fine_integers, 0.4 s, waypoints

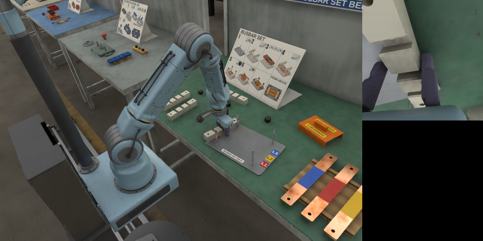R 502 -10 23, 0 0 -100, 13 99 0, 50. Camera -119 -666 824, 42 65 -63, 78 -62 -12
50219,-962,2305,-1970,-31334,-67,5029

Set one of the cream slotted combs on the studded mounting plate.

50218,-1009,2198,-2106,-31326,-63,1029
